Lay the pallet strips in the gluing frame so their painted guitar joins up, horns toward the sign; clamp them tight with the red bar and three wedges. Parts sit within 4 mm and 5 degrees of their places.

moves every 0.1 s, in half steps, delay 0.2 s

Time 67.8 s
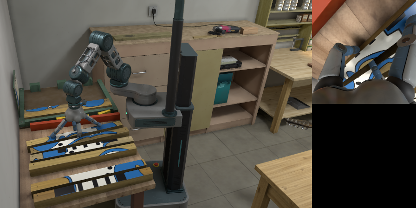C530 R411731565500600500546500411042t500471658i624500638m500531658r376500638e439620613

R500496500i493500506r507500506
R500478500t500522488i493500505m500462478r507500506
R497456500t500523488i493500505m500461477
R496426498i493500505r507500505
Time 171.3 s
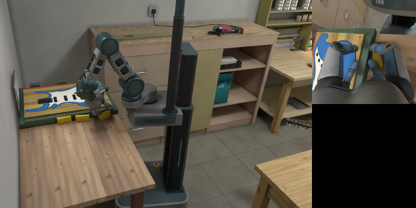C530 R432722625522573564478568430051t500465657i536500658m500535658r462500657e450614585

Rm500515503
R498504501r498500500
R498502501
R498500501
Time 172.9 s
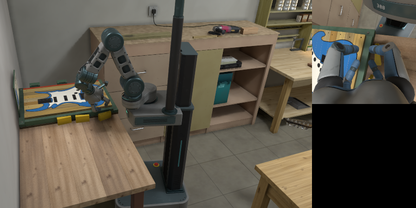C530 R433719623525582552483557419047t500467657i532500657m500533657r468500657e456610590

R510508478472494498500e534492515
R507506483479496500500e522494510
R503502492489498499500e511498504
Re503500500
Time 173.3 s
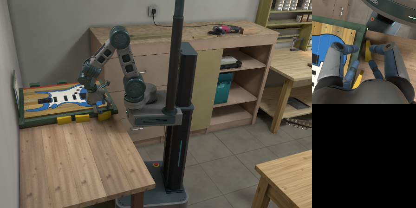C530 R436721618524590536488539409049t500466657i534500657m500534657r466500657e465608594

R500500500
hold
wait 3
R504500502512502495500
R507502502523504493500
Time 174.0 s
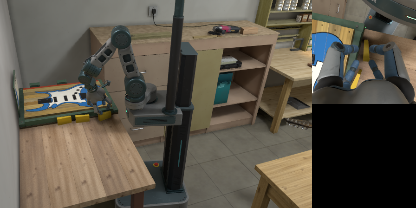C530 R436721617524591533488536408049t500466657i534500657m500534657r466500657e466608594

R510504499529504491500
R511504501529502491500e463530458
R507506502520502493500
R503510500
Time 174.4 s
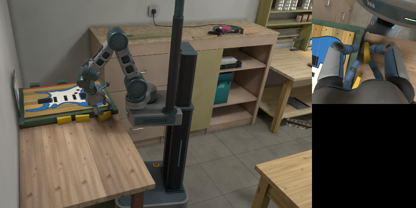C530 R437722618528585544488549413049t500466657i534500657m500534657r466500657e461610590

R501518502502500499500
R500526500
R503526497
R503524495500500500500
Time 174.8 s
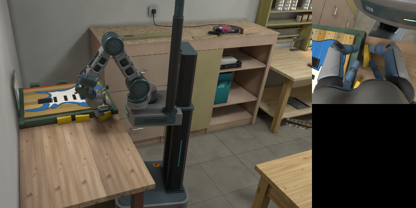C530 R439724618532580551489557418049t500466657i534500657m500534657r466500657e457614586

R503526497t500504499i494500498m500494498r506500498
R500528500t500500501i500500501m500499500r501500500
R500530500t500505499i492500498m500492498r508500498
R500526500t500499500i501500501m500502501r498500501
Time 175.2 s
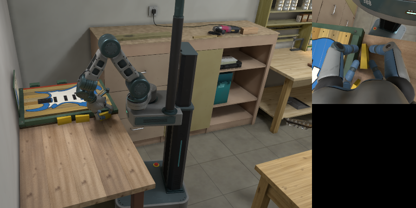C530 R439729617532580551489557419047t500467657i533500657m500533657r467500657e453616584

R500516500t500499500m500502501r498500501
Rt500499500r497500501
hold
Rt500504500i495500500m500499501r504500500
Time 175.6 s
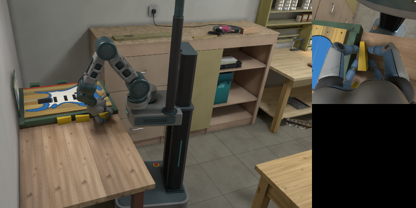C530 R439734617532580551489557419042t500468657i530500657m500529656r469500657e449619583

Ri495500500
Rt500504500i495500500m500498501r504500500
Rt500504500i495500500m500498501r504500500
Rt500504500i495500500m500497501r504500500
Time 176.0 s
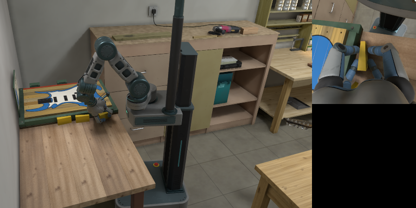C530 R439734617532580551489557418037t500471657i528500657m500527656r471500657e449619584

Rt500504500i495500500m500502501r499500500
Rt500504500i495500500
Rt500501500i499500500m500498500r502500500
Rt500505497i492500496m500490496r512500496
Rt500510495i484500491m500482492r519500492
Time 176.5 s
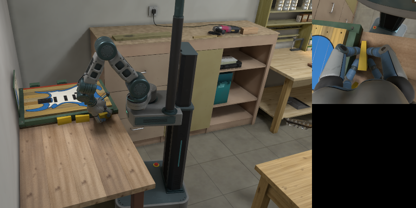C530 R439734617532580551489557418032t500475658i522500658m500526657r472500658e449619584

Rt500513493i479500488m500478489r521500490
R499494498499498498500t500511495i481500490m500480490
R502490496497496497500
R505492490495488494500
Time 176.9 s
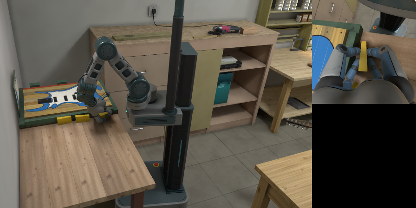C530 R439734617532580551489557418026t500478656i520500656m500523656r476500657e449619584

R508496482492480491500
R510500478489476491500
R509502479488476489500
R505506485492482491500
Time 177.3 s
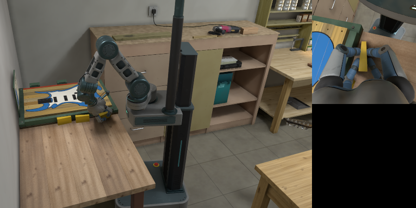C530 R440733615531580551498554416026t500478656i520500656m500523656r476500657e451618583

R503510492495490494500t500508496i486500493m500485493r515500493
R502508496t500503499i495500498m500495498r505500498
R502502499500498500500t500499500i501500500m500501500r499500500
R500500500t500497500i503500500m500503500r497500500
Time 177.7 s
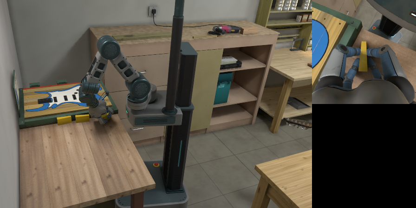C530 R441734612529582550513548413026t500478656i520500656m500523656r476500657e453617582

Rt500495500i505500500m500505500r495500500
Rt500486501i517500500m500513500r487500500
Rt500486501m500514500r487500500
Rt500492501i510500500m500514501r493500500
